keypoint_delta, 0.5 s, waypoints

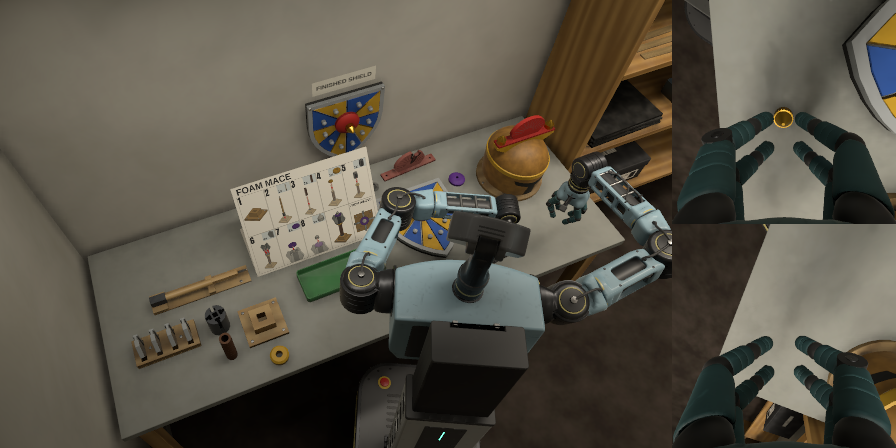R 678 1380 965, 0 100 0, -78 0 62, 22, tips 19 -19 131, 19 19 131, -19 19 131, -19 -19 131. L 457 1455 874, -1 100 -1, -49 0 87, 21, tips 19 19 131, 19 -19 131, -19 -19 131, -19 19 131. Base. Camera 1515, 0 83 56, 100 0 0

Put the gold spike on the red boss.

R500500500496500503504500497t500500500i500500500m500500500r500500500 L501519499499499504504499496t500500500i500500500m500500500r500501500 B500500500
